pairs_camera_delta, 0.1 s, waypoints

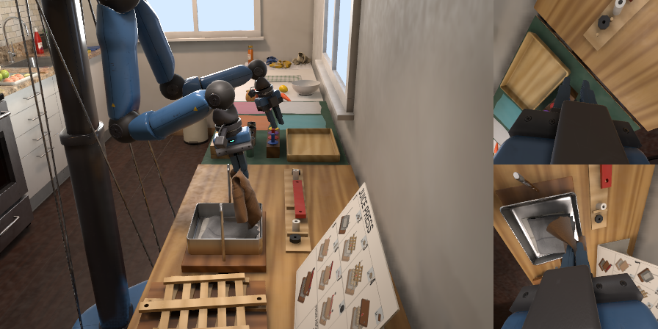R -11 26 1183, 25 89 38, 97 -22 -13, 7. L 120 -162 1727, 36 86 36, -82 48 -31, 23. Base. Camera 709, -3 -92 -40

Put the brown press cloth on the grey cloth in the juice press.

R: position x=-5 y=+11 z=+5 rotation rx=-0.1 ry=-0.1 rz=+0.2 | L: position x=-1 y=+0 z=-1 rotation rx=+0.0 ry=-0.4 rz=-0.1 | base forward=+0 left=+0 turn_left=+0.0
